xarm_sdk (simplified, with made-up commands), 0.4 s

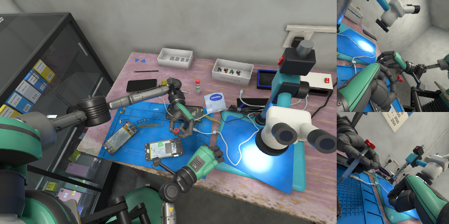R 514 85 48, 61 10 -79, 76 24 61, 0, tips 13 39 123, 21 48 125, 4 50 125, -12 51 122, -28 53 109. L 428 186 86, -81 -57 -14, -58 81 2, 0, tips 18 -37 106, 19 -54 108, 6 -46 62, -10 -43 56, -22 -42 51. Camera 362 -77 694, 13 52 -84, 88 -45 -15
right.set_servo_cartesian([514.2, 85.1, 48.4, 142.4, 4.0, 104.5])
right.set_gripper_position(0)
right.move_thumb(13.3, 39.4, 123.0)
right.move_index(21.5, 47.9, 124.8)
right.move_middle(4.3, 49.8, 124.7)
right.move_ring(-12.3, 51.0, 121.8)
right.move_little(-27.8, 52.8, 109.2)
left.set_servo_cartesian([428.1, 186.3, 85.5, 171.3, -81.6, -136.0])
left.set_gripper_position(0)
left.move_thumb(17.9, -37.3, 105.7)
left.move_index(19.2, -53.6, 107.8)
left.move_middle(6.4, -45.5, 62.3)
left.move_ring(-10.4, -43.0, 55.9)
left.move_little(-22.0, -41.6, 50.9)

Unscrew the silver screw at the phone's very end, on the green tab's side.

right.set_servo_cartesian([514.1, 85.1, 48.4, 142.4, 4.0, 104.5])
right.set_gripper_position(2)
right.move_thumb(14.7, 42.4, 122.7)
right.move_index(22.2, 50.4, 124.9)
right.move_middle(4.3, 49.6, 124.6)
right.move_ring(-12.3, 50.9, 121.8)
right.move_little(-27.7, 53.4, 109.2)
left.set_servo_cartesian([428.3, 186.4, 82.2, 171.4, -81.6, -136.1])
left.set_gripper_position(5)
left.move_thumb(20.2, -52.3, 97.5)
left.move_index(22.1, -38.7, 97.0)
left.move_middle(6.4, -45.2, 62.8)
left.move_ring(-10.6, -43.1, 55.7)
left.move_little(-21.6, -41.6, 50.8)
